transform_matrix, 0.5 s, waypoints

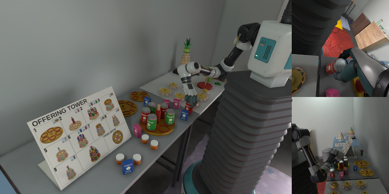R 288 -218 84, 0 0 -100, -7 100 0, 46, tips 15 15 124, 24 76 125, 6 76 125, -9 40 61, -21 39 56. Base. Camera 916 675 721, -29 -81 -50, -95 30 6
matrix: -0.998 -0.067 0.001 0.288 -0.067 0.998 0.002 -0.218 -0.001 0.002 -1.000 0.084; gripper: 0.046; thumb: 0.015 0.015 0.124; index: 0.024 0.076 0.125; middle: 0.006 0.076 0.125; ring: -0.009 0.040 0.061; little: -0.021 0.039 0.056
base: 0.000 0.000 0.000

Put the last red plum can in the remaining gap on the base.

matrix: -0.999 -0.048 0.003 0.319 -0.048 0.999 0.000 -0.243 -0.003 0.000 -1.000 0.154; gripper: 0.031; thumb: 0.016 0.036 0.120; index: 0.023 0.066 0.123; middle: 0.006 0.066 0.122; ring: -0.010 0.041 0.058; little: -0.021 0.040 0.053
